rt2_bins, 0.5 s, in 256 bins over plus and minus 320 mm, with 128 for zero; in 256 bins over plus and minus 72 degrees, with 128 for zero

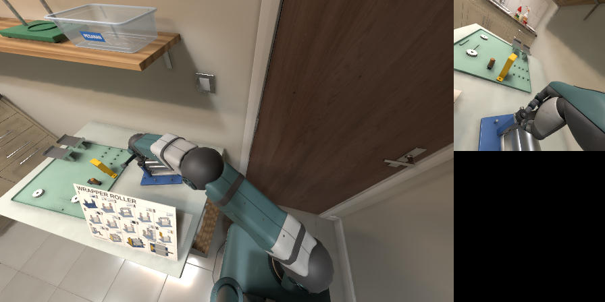R 325 701 159, -8 4 -100, 48 88 0, 3, tips 12 36 122, 17 63 125, 7 45 63. Base. Camera 13 189 803, 59 13 -80, 21 -98 0

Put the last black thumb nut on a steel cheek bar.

0 129 128 128 128 128 128 255 129 128 128 128 128 128 128 128 128 128 128 128
